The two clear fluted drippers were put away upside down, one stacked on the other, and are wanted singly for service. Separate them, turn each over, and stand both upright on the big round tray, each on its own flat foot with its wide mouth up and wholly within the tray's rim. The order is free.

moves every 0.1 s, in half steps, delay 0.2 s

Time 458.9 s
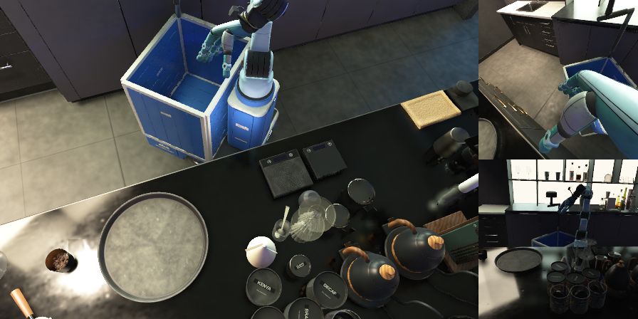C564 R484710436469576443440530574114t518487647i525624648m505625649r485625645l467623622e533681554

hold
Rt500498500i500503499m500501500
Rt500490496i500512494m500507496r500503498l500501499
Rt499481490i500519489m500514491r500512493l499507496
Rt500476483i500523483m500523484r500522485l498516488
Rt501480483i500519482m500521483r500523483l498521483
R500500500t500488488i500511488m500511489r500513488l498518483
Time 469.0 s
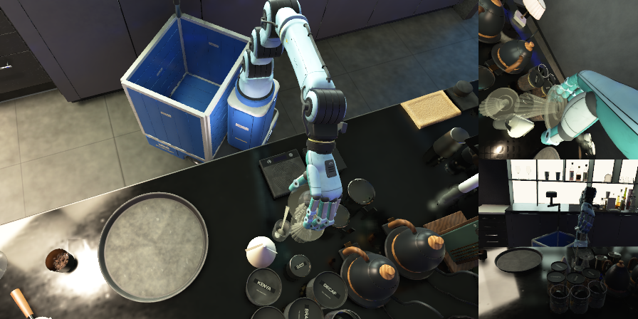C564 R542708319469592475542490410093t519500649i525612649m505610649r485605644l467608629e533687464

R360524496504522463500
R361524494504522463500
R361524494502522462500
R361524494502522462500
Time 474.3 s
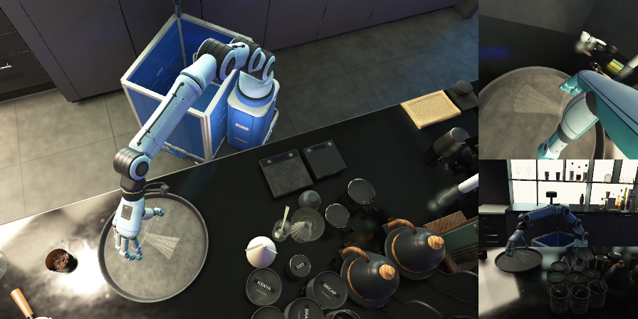C564 R437766313515599493460500409114t518480643i525627647m505632645r485633641l467628619e488711442

R530502486519500544500i501505497
R530504486519500544500t500502501i501497501m500498501r500498501l500494504
R529508488519500544500t500506503i500493502m500495503r500494503l500491505
R529510488519498544500t500509504i500491501m500492504r500491504l500491505
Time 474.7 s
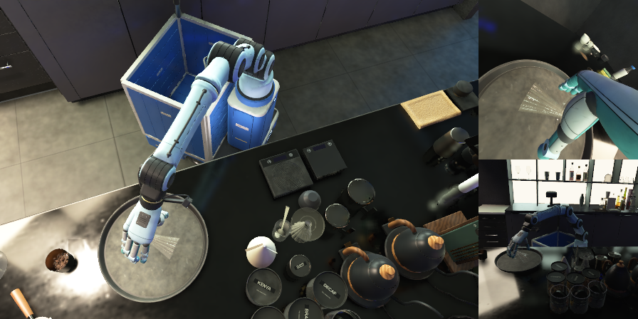C564 R440766311489599505460500408114t518480643i525625648m505631645r485632641l467627620e497710438

R528512490519498544500t500510504i500493500m500490503r500490503l500493504
R526514489519500544500t500510502i500493498m500489501r500490501l500497502
R524514490519500544500t500508501i500493499m500489500r500490500l500498501
R520516492519500544500t500505500i500496500m500490500r500490500l501496502
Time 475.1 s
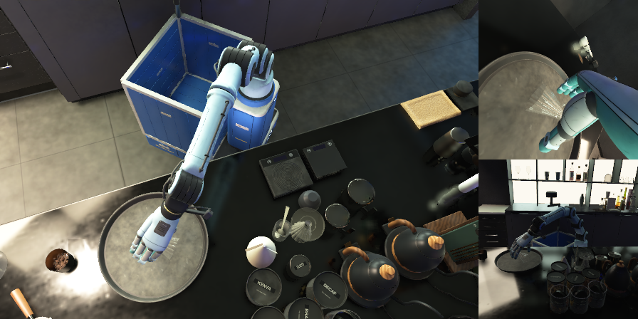C564 R444767310463591516460500408106t518492648i525612650m505619649r485620645l467616626e505711434

R515516492518500543500t500506500i500495500m500490500r500490500l501494503
R514516494518500539500t500508500i500496500m500495500r500495500
R509514496516500534500t500506500i500497500m500495500r500495500l500496502
R505508498513498527500t500505500m500496500l499497501
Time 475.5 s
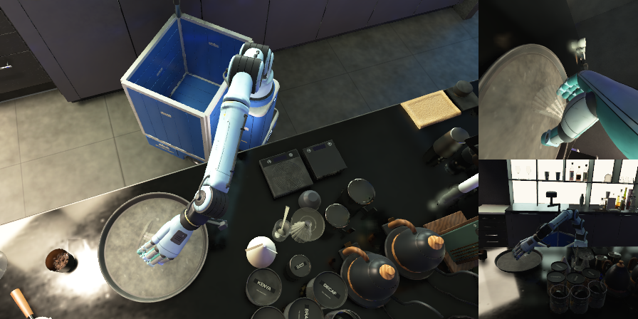C564 R446770308441577525460500408087t518501648i525605649m505607649r485608645l468609629e511715429

R503506499507498517500t500501500m501500500
Rt500505500i500497500m500499500
R500500500501500503500t500501500i501500500
R500500500t500502500i500499500
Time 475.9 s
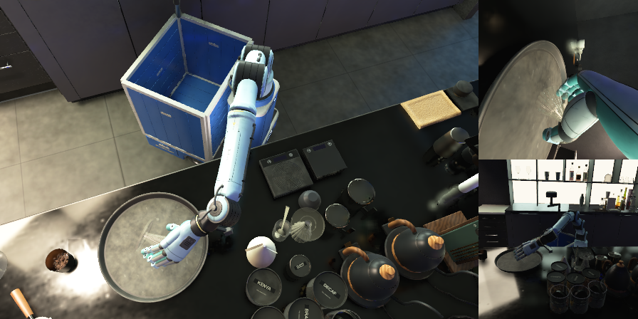C564 R446770308432567529461500408081t518506648i525603649m505605649r485605645l467606630e514717428

Ri500501500
Rt500501500i500498500m500498500r500498500l500498500
Rt500505500i500495500m500495500r500495500l500495500
Rt500508500i500492500m500492500r500492500l500492500
Rt500510500i500490500m500490500r500490500l500491500
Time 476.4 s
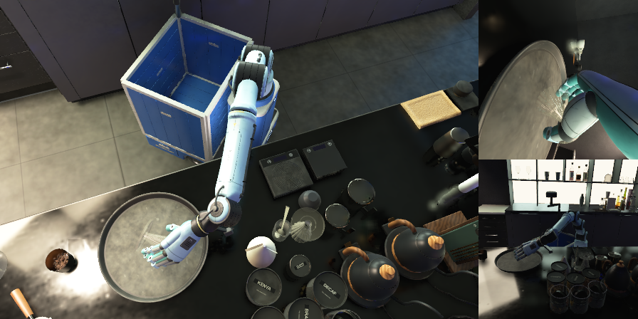C564 R446770308431567529461500408075t518509648i525601649m505602649r485602645l467603630e514717427

Rt499511500i500489500m500490500r500489500l500490500
Rt499510500i500489500m500489500r500489500l500490500
Rt500510500i500490500m500489500r500490500l500490500
Rt500505500i500499500m500495500r500495500l500495500
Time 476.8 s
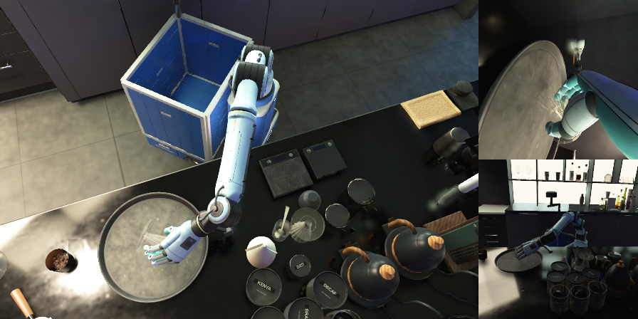C564 R446770308432567529461500408048t518522648i525587649m505588649r485589645l467590630e514717427

Rt500500499i500498500m500500499r500495500l500495500
Rt501508498i500495499m500499499r500496500
Rt501515497i500491498m500496499
Rt501519497i500489498m500495499
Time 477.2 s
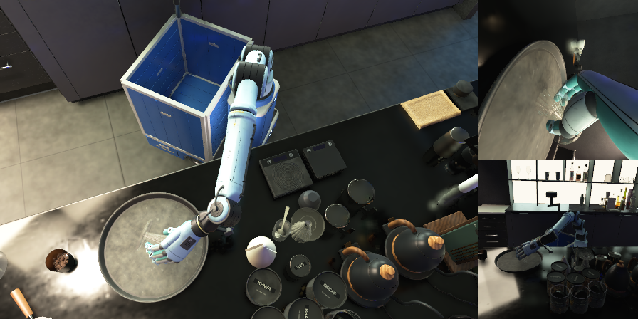C564 R446770308432567529461500408045t518522648i525585650m505585649r485581645l467582630e514717427

R500496500t501518497
R498480499495502493500t501519496i499488497m500493498r500498500l500498500
R496464498491504484500
R492454498483506473500l500499500
R489456494479508466500
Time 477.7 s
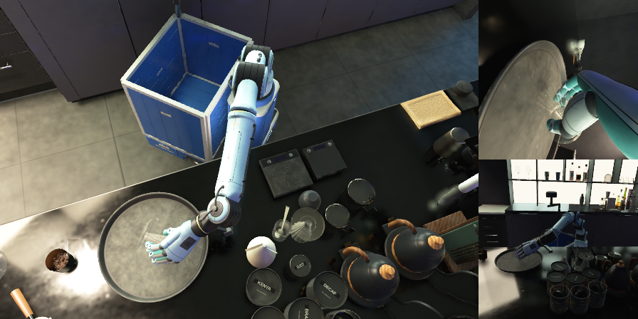C564 R446769308433569529460499408042t518524648i525584649m505585649r485579645l467581630e513716428

R487460491476508464500
R486466488474508464500
R482470486474508464500
R481474485472508463500
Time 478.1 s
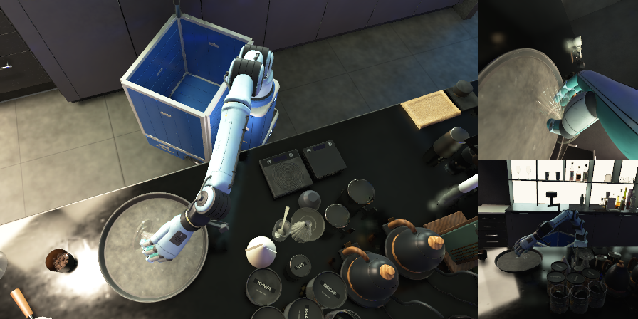C564 R445762307450584522456496411042t518525648i525584649m504585649r485578645l467580630e508715429

R479480484472506463500
R480478482472506463500
R480480482471506464500
R478484482471508464500
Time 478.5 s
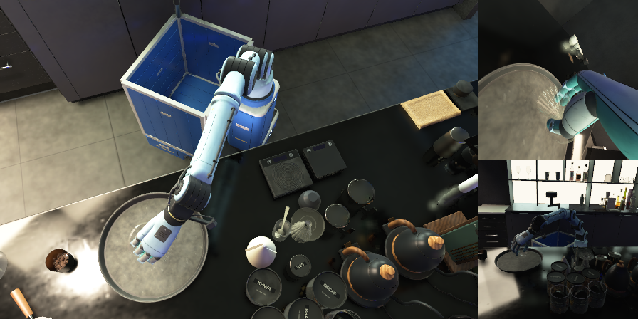C564 R443759303471595508450493414042t518525648i525584649m504585649r485578645l467580630e502716431

R478486482471508464500
R476490481472508463500
R477492479472508463500
R476496481475508462500
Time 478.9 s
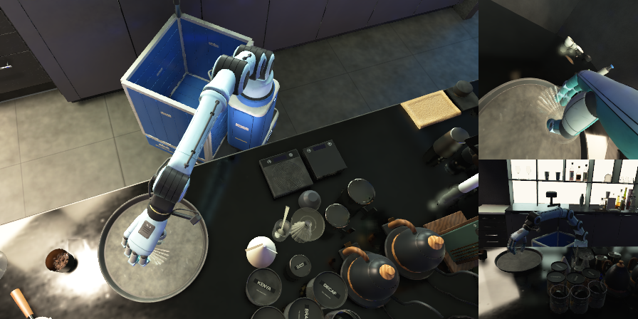C564 R440756299493599493445490417042t518525648i525584649m504585649r485578645l467580630e496717432

R479498480475508462500
R480500482475508462500
R482504483475508462500
R481508485475508462500
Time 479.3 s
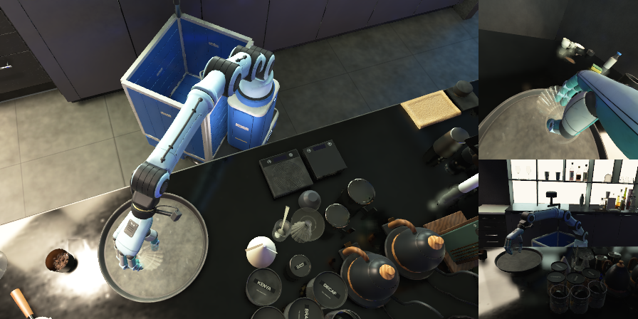C564 R438755294515596477438491422042t518525648i525584649m504585649r485578645l467580630e489720432

R482510488476508460500
R483512489476508460500
R486514492479506459500
R487516495479506462500
